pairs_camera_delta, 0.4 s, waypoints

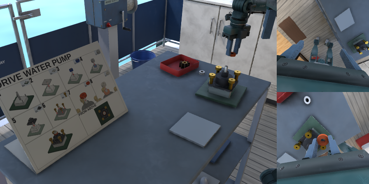R 415 -178 1211, -1 85 53, 90 -22 38, 32. L 334 -118 651, -1 85 53, -9 -53 85, 110. Base. Camera 1510, 1 -85 -53

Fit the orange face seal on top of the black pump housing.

R: position x=-40 y=+36 z=-68 rotation rx=+0.0 ry=+0.1 rz=-0.2 grip=-31 | L: position x=-1 y=+0 z=+0 | base forward=+0 left=+0 turn_left=+0.0
